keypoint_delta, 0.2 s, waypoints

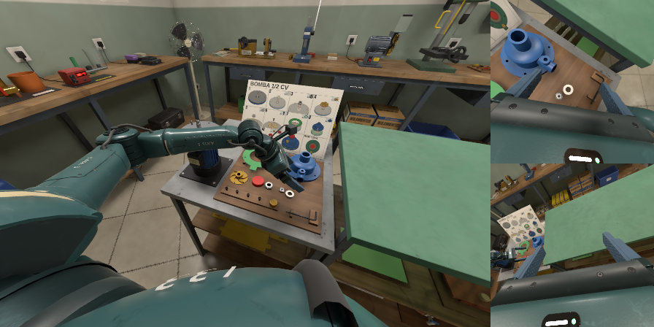R 535 15 -84, 26 50 82, 92 14 -38, 110. L 156 378 364, 70 72 3, 4 0 -100, 110. Base. Head 20 42. Camera 498, 0 67 74, 100 0 0

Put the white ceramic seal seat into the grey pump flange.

L500501500500500500500500500 B500500500 E499500
